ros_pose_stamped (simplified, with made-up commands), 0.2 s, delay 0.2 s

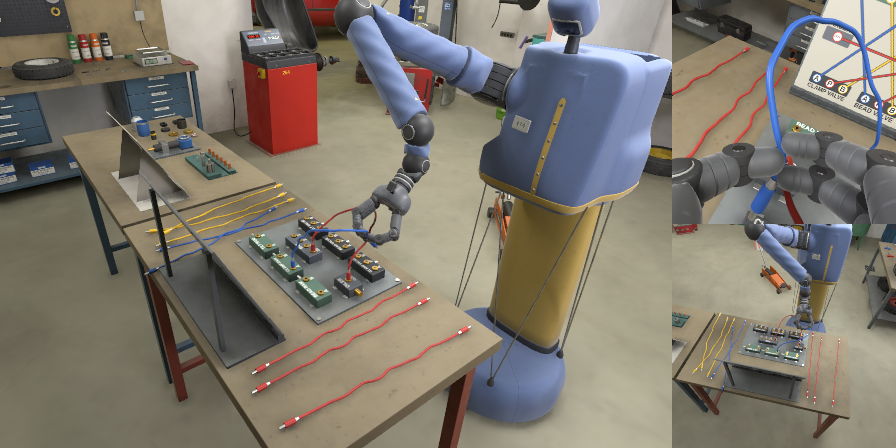R 808 -53 165, 81 14 -57, 30 -93 19, 0, tips 0 -11 158, 15 7 160, -15 5 159. Base. Camera 1508 723 830, -53 -68 -51, -79 61 1
pose: {position: {x: 0.8079, y: -0.0533, z: 0.1654}, orientation: {x: 0.868, y: 0.180, z: 0.462, w: 0.015}}
gripper: {position: 0.0000}
thumb: {thumb_x: 0.0000, thumb_y: -0.0113, thumb_z: 0.1577}
index: {index_x: 0.0152, index_y: 0.0073, index_z: 0.1595}
middle: {middle_x: -0.0152, middle_y: 0.0052, middle_z: 0.1590}
base: {forward: 0.0000, left: 0.0000, turn_left: 0.000}

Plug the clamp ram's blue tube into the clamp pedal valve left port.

pose: {position: {x: 0.8087, y: -0.0560, z: 0.1093}, orientation: {x: 0.867, y: 0.182, z: 0.464, w: 0.015}}
gripper: {position: 0.0004}
thumb: {thumb_x: 0.0000, thumb_y: 0.0027, thumb_z: 0.1488}
index: {index_x: 0.0152, index_y: -0.0057, index_z: 0.1525}
middle: {middle_x: -0.0152, middle_y: -0.0054, middle_z: 0.1526}
base: {forward: 0.0001, left: 0.0001, turn_left: 0.000}
